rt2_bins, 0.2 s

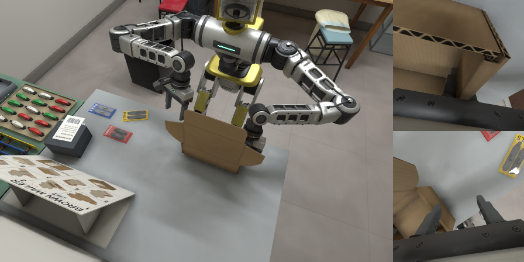R 417 -75 927, 26 -6 -96, -35 -94 -4, 72. L 446 226 824, 41 2 -91, -5 100 0, 9. Base. Camera 898 233 1630, -51 -23 -83, -44 90 2

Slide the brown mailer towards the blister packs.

0 131 79 130 134 141 91 89 133 95 128 128 128 129 255 128 128 128
